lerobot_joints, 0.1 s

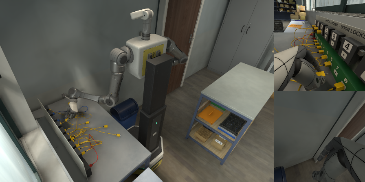R joints -7 58 -61 136 -18 -91 125, 330 -318 128, 13 11 -99, 65 -76 0, 18, tips 15 27 134, 17 75 135, 7 47 81, -11 44 71. L joints -1 8 29 86 -42 -105 158, 250 649 89, 0 63 -78, 100 1 1, 4, tips 16 -36 134, 17 -64 135, 7 -49 67, -11 -47 60. Torso joints 916. Base. Camera -824 889 1146, 58 -55 -61, -66 -75 4
{"right_j1.pos": -7.2, "right_j2.pos": 58.2, "right_j3.pos": -60.9, "right_j4.pos": 135.7, "right_j5.pos": -18.1, "right_j6.pos": -91.2, "right_j7.pos": 125.1, "right_grip.pos": 17, "right_thumb_x.pos": 14.7, "right_thumb_y.pos": 26.9, "right_thumb_z.pos": 134.0, "right_index_x.pos": 16.8, "right_index_y.pos": 74.8, "right_index_z.pos": 135.3, "right_middle_x.pos": 6.9, "right_middle_y.pos": 46.6, "right_middle_z.pos": 80.6, "right_ring_x.pos": -10.8, "right_ring_y.pos": 43.8, "right_ring_z.pos": 71.2, "left_j1.pos": -0.5, "left_j2.pos": 7.5, "left_j3.pos": 29.5, "left_j4.pos": 85.6, "left_j5.pos": -42.3, "left_j6.pos": -105.2, "left_j7.pos": 157.9, "left_grip.pos": 4, "left_thumb_x.pos": 16.3, "left_thumb_y.pos": -36.4, "left_thumb_z.pos": 133.6, "left_index_x.pos": 17.0, "left_index_y.pos": -63.9, "left_index_z.pos": 134.9, "left_middle_x.pos": 7.4, "left_middle_y.pos": -48.7, "left_middle_z.pos": 67.3, "left_ring_x.pos": -11.0, "left_ring_y.pos": -47.2, "left_ring_z.pos": 59.7, "t1.pos": 916.3, "forward.pos": 0.0, "left.pos": 0.0, "turn_left.pos": 0.0}

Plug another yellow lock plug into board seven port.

{"right_j1.pos": -7.1, "right_j2.pos": 58.1, "right_j3.pos": -60.9, "right_j4.pos": 135.7, "right_j5.pos": -18.0, "right_j6.pos": -91.2, "right_j7.pos": 125.0, "right_grip.pos": 17, "right_thumb_x.pos": 14.8, "right_thumb_y.pos": 26.9, "right_thumb_z.pos": 134.0, "right_index_x.pos": 16.7, "right_index_y.pos": 74.5, "right_index_z.pos": 135.2, "right_middle_x.pos": 6.9, "right_middle_y.pos": 46.5, "right_middle_z.pos": 80.7, "right_ring_x.pos": -10.8, "right_ring_y.pos": 43.8, "right_ring_z.pos": 71.3, "left_j1.pos": 0.2, "left_j2.pos": 9.5, "left_j3.pos": 31.3, "left_j4.pos": 78.7, "left_j5.pos": -40.5, "left_j6.pos": -102.5, "left_j7.pos": 161.8, "left_grip.pos": 0, "left_thumb_x.pos": 19.3, "left_thumb_y.pos": -67.4, "left_thumb_z.pos": 119.6, "left_index_x.pos": 23.2, "left_index_y.pos": -33.0, "left_index_z.pos": 119.9, "left_middle_x.pos": 7.3, "left_middle_y.pos": -48.3, "left_middle_z.pos": 67.7, "left_ring_x.pos": -10.9, "left_ring_y.pos": -46.6, "left_ring_z.pos": 60.0, "t1.pos": 916.2, "forward.pos": 0.0, "left.pos": 0.1, "turn_left.pos": 0.0}
